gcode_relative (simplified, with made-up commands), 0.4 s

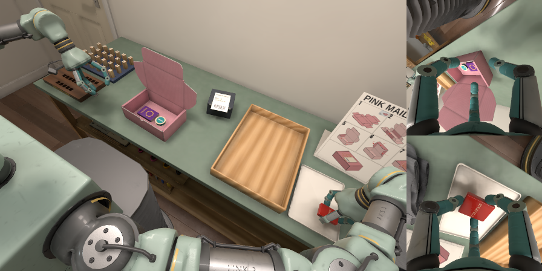R 445 -664 62, 0 0 -100, 8 100 0, 47, tips 0 -31 146, 28 15 146, -28 16 146. L 402 298 161, 0 -50 -87, 1 87 -50, 62, tips 0 39 146, 34 -19 146, -34 -19 146. Base. Camera 75 -343 680, 54 25 -80, 50 -86 7

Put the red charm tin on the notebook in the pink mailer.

T1 G91 G1 X-0.2 Y1.7 Z17.8 A0.0 B0.0 C0.0 S32.0
T2 G91 G1 X0.0 Y0.0 Z0.0 A0.0 B0.0 C0.0 S62.2
